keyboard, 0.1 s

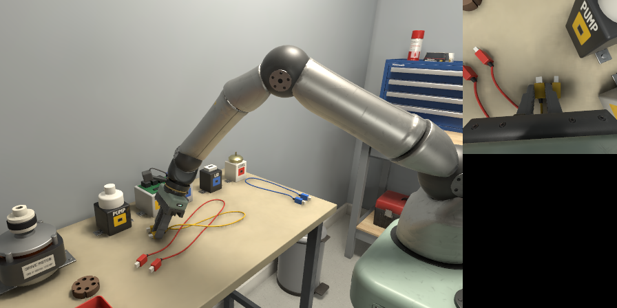R -191 492 762, -37 91 -21, -49 0 87, 18. Camera 507, 1 33 95, 100 -2 0

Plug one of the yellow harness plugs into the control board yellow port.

> x1
